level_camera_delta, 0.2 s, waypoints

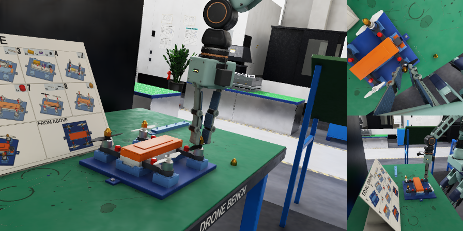R 94 197 742, -1 100 0, 81 1 58, 23. Base. Camera 287, 3 21 98, 99 -13 0

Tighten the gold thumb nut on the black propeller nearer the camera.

R500499500501442500500 B501500500
